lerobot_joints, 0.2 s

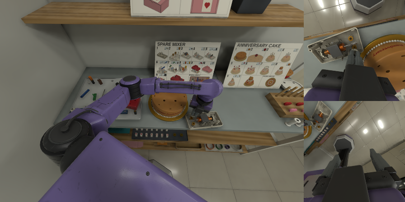R joints 163 74 57 118 8 -152 109, 341 -319 375, 0 0 -100, 0 -100 0, 94. L joints 73 14 102 86 -66 -119 -63, 490 -16 78, 0 0 -100, -13 99 0, 6. Torso joints 779. Base. Head 31 55. Camera 112 37 624, 49 29 -82, 52 -86 0
{"right_j1.pos": 162.9, "right_j2.pos": 73.6, "right_j3.pos": 56.8, "right_j4.pos": 117.8, "right_j5.pos": 8.0, "right_j6.pos": -151.6, "right_j7.pos": 109.2, "right_grip.pos": 100, "left_j1.pos": 73.0, "left_j2.pos": 13.6, "left_j3.pos": 102.4, "left_j4.pos": 86.0, "left_j5.pos": -66.4, "left_j6.pos": -119.5, "left_j7.pos": -62.6, "left_grip.pos": 7, "t1.pos": 779.3, "forward.pos": 0.0, "left.pos": 0.0, "turn_left.pos": 0.0, "pan.pos": 31.0, "tilt.pos": 55.1}

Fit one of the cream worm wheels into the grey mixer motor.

{"right_j1.pos": 162.9, "right_j2.pos": 73.6, "right_j3.pos": 56.7, "right_j4.pos": 117.8, "right_j5.pos": 8.1, "right_j6.pos": -151.7, "right_j7.pos": 109.2, "right_grip.pos": 100, "left_j1.pos": 71.8, "left_j2.pos": 13.6, "left_j3.pos": 102.5, "left_j4.pos": 86.3, "left_j5.pos": -67.7, "left_j6.pos": -119.1, "left_j7.pos": -62.7, "left_grip.pos": 0, "t1.pos": 779.3, "forward.pos": 0.0, "left.pos": 0.0, "turn_left.pos": 0.0, "pan.pos": 30.9, "tilt.pos": 55.1}
